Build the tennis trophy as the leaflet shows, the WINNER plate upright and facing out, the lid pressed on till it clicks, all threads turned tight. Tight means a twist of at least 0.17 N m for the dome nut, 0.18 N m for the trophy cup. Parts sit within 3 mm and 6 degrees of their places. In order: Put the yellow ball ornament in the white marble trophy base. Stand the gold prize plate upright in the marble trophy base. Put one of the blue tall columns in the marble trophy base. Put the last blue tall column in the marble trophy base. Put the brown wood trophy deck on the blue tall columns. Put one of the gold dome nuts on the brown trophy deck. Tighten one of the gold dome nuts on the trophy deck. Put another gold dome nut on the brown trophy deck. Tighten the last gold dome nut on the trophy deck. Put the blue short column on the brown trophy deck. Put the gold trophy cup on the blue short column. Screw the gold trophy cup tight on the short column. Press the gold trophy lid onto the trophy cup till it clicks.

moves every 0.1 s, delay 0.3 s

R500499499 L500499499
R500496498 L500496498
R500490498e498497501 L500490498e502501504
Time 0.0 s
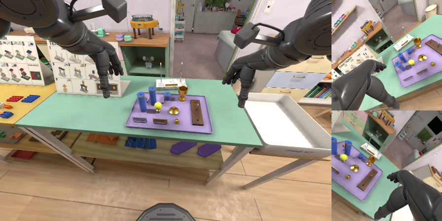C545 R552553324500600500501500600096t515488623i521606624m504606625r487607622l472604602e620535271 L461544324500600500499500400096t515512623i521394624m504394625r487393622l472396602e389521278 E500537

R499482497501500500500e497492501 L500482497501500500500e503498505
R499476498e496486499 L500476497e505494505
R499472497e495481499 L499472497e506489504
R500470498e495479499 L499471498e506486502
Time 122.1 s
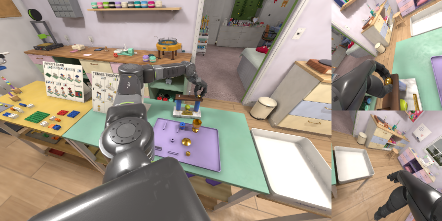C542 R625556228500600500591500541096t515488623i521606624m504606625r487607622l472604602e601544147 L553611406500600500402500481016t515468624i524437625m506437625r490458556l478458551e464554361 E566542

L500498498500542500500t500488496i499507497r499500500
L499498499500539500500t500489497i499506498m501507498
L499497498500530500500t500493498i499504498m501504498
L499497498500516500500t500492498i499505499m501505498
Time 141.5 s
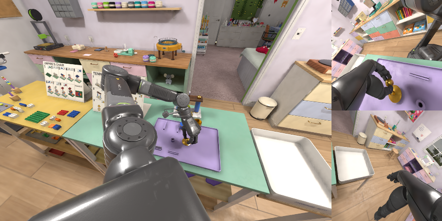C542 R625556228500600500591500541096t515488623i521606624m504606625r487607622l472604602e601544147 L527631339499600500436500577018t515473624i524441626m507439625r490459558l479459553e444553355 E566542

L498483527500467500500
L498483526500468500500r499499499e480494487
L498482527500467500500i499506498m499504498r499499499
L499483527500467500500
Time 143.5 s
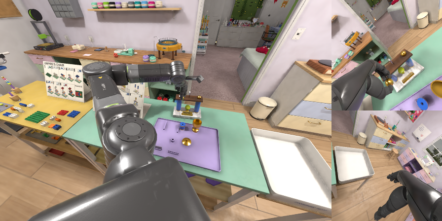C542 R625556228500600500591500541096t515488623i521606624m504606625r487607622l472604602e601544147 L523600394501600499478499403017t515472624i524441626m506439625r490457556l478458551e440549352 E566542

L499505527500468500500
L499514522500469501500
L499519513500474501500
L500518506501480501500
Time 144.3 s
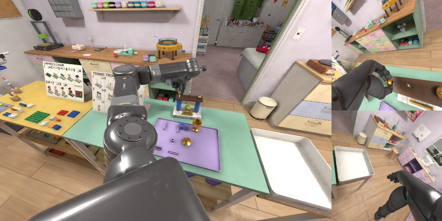C542 R625556228500600500591500541096t515488623i521606624m504606625r487607622l472604602e601544147 L522606410500600500549500413017t516472624i524441626m506439625r490457556l478458551e459556360 E566542

Lt500490497i498507498
hold
hold
hold
hold
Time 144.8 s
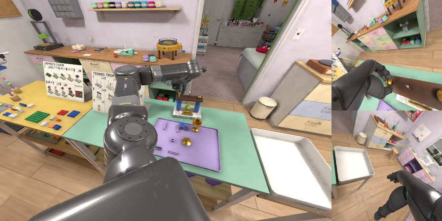C542 R625556228500600500591500541096t515488623i521606624m504606625r487607622l472604602e601544147 L521606410501600500550500413017t515472624i524441626m506439625r490457556l478458551e459556360 E566542

L500498498
hold
hold
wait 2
L500499500
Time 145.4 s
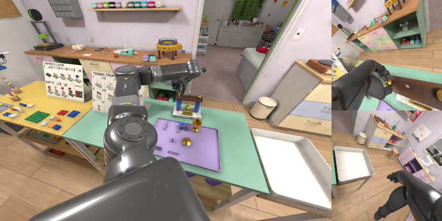C542 R625556228500600500591500541096t515488623i521606624m504606625r487607622l472604602e601544147 L521606410501600500550500413017t514472624i524441626m506439625r490457556l478458551e459556360 E566542

L500500500
L500500500
L500500500
L500500500
L500501499
L500501499
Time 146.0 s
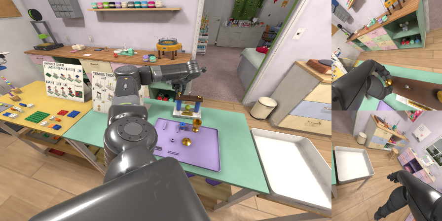C542 R625556228500600500591500541096t515488623i521606624m504606625r487607622l472604602e601544147 L521606411501600500550500413017t514472624i524441626m506439625r490457556l478458551e459556360 E566542

L500501499
L500501499
L500502499
L500503499
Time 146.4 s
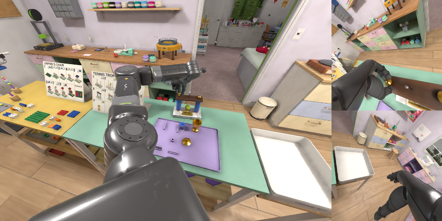C542 R625556228500600500591500541096t515488623i521606624m504606625r487607622l472604602e601544147 L521607411501600500550500413017t514472624i524441626m506439625r490457556l478458551e460556360 E566542

L500503498t502489498m501503499
L500504498
L500503499
hold
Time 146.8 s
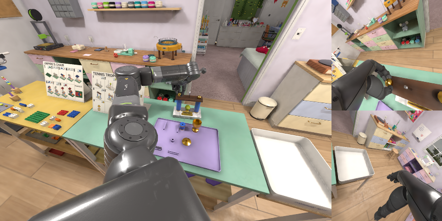C542 R625556228500600500591500541096t515488623i521606624m504606625r487607622l472604602e601544147 L521609411501600500550500413017t514472624i524441626m506439625r490457556l478458551e460556361 E566542

L500498499
L501498499
hold
hold
hold
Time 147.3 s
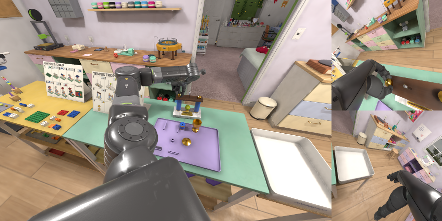C542 R625556228500600500591500541096t515488623i521606624m504606625r487607622l472604602e601544147 L521610411500600500550500413017t514472624i524441626m507439625r490457556l478458551e460556361 E566542

hold
L501499499500508500500
L501499499500518501500t503489497i499506498m499504499
L501499499500535501500
L501499498500550500500
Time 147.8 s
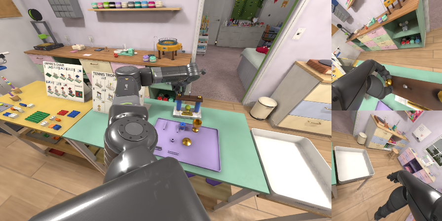C542 R625556228500600500591500541096t515488623i521606624m504606625r487607622l472604602e601544147 L521610411500600500547500412017t514472624i523441626m507439625r490457556l478458551e459556360 E566542

L501499498500558499500
L501499497500558499500
L501499498500553500500
L501499498500547500500
